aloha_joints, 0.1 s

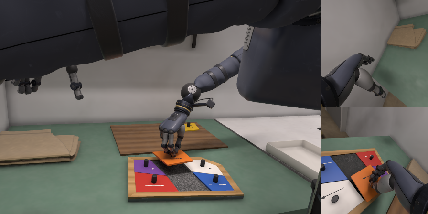R joints -7 73 -38 112 90 -31 -50, 306 -282 74, -8 4 -100, 47 88 0, 8, tips 15 37 124, 24 60 125, 6 60 125, -10 43 56, -22 42 51. L joints 69 33 -71 120 41 -98 75, 503 76 330, 0 0 -100, -100 0 0, 96, tips 15 12 123, 21 -106 124, 4 -106 125, -13 -107 122, -28 -104 102. Torso joints 796. Base. Camera 142 520 456, 26 -93 -27, -96 -29 7
[1.202, 0.567, -1.234, 2.092, 0.714, -1.706, 1.311, 1.00, 0.015, 0.012, 0.123, 0.021, -0.106, 0.124, 0.004, -0.106, 0.125, -0.013, -0.107, 0.122, -0.028, -0.104, 0.102, -0.117, 1.278, -0.666, 1.962, 1.562, -0.538, -0.870, 0.08, 0.015, 0.037, 0.124, 0.024, 0.060, 0.125, 0.006, 0.060, 0.125, -0.010, 0.043, 0.056, -0.022, 0.042, 0.051, 0.796, 0.000, 0.000, 0.000]

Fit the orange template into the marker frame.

[1.201, 0.568, -1.234, 2.092, 0.714, -1.706, 1.312, 1.00, 0.015, 0.012, 0.123, 0.021, -0.106, 0.124, 0.004, -0.106, 0.125, -0.013, -0.107, 0.122, -0.028, -0.104, 0.102, -0.101, 1.228, -0.683, 1.924, 1.561, -0.577, -0.939, 0.00, 0.016, 0.047, 0.120, 0.023, 0.053, 0.123, 0.006, 0.054, 0.123, -0.010, 0.043, 0.056, -0.021, 0.041, 0.052, 0.796, 0.000, 0.000, 0.001]
